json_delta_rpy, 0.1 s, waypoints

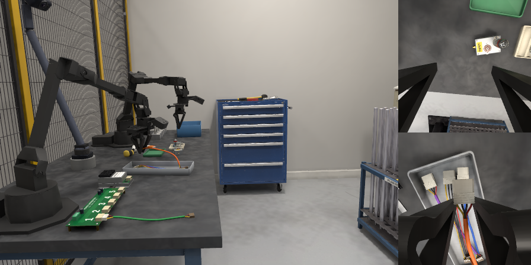R 271 -64 901, -5 6 -100, 35 94 4, 19. L 412 138 969, -5 -2 -100, -3 100 -2, 66. Camera 530 -1205 1161, -2 99 -17, 100 2 -4

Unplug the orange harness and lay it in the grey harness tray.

{"right": {"position": {"x": -12.7, "y": 0.8, "z": -44.6}, "rotation": {"roll": 0.2, "pitch": 0.2, "yaw": 0.0}, "grip": 0.21}, "left": {"position": {"x": 0.0, "y": -0.1, "z": -0.1}, "rotation": {"roll": 0.2, "pitch": -0.1, "yaw": -0.6}}}
